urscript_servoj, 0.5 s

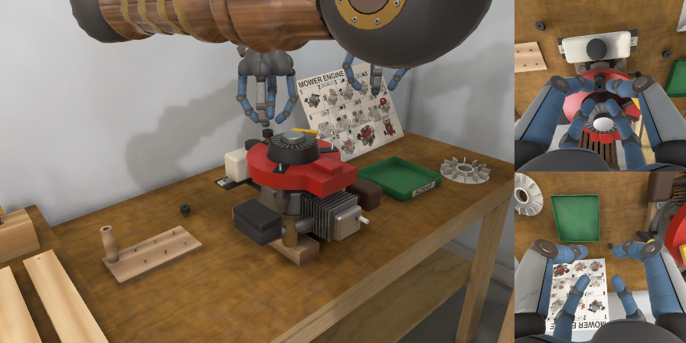R joints 53 104 -104 105 100 -74 -2, 674 -301 1052, 0 0 -100, 64 76 0, 65, tips 0 -42 178, 42 0 179, 0 42 179, -42 0 179. L joints 23 86 -92 90 86 -88 -154, 709 9 1015, -1 0 -100, 75 -66 0, 34, tips 0 27 179, 27 0 179, 0 -27 179, -27 0 179. Torso joints 373. Base. Camera -173 508 1373, 79 -41 -45, -48 -88 -4
servoj([0.9332, 1.8120, -1.8094, 1.8291, 1.7469, -1.2853, -0.0288]) # right
rq_move(170) # right
set_thumb([0.000, -0.042, 0.178]) # right
set_index([0.042, 0.000, 0.179]) # right
set_middle([0.000, 0.042, 0.179]) # right
set_ring([-0.042, 0.000, 0.179]) # right
servoj([0.3995, 1.5051, -1.6082, 1.5732, 1.5060, -1.5313, -2.6896]) # left
rq_move(210) # left
set_thumb([0.000, 0.027, 0.179]) # left
set_index([0.027, 0.000, 0.179]) # left
set_middle([0.000, -0.027, 0.179]) # left
set_ring([-0.027, 0.000, 0.179]) # left
set_torso([0.373])
set_base([0.000, 0.000, 0.0000])

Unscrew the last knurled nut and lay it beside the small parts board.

servoj([0.9315, 1.8084, -1.8132, 1.8285, 1.7426, -1.2824, -0.0276]) # right
rq_move(171) # right
servoj([0.4006, 1.4669, -1.6463, 1.5682, 1.4628, -1.4896, -2.7017]) # left
rq_move(230) # left
set_thumb([0.000, 0.021, 0.179]) # left
set_index([0.021, 0.000, 0.179]) # left
set_middle([0.000, -0.021, 0.179]) # left
set_ring([-0.022, 0.000, 0.179]) # left
set_torso([0.376])
set_base([0.000, 0.000, -0.0002])
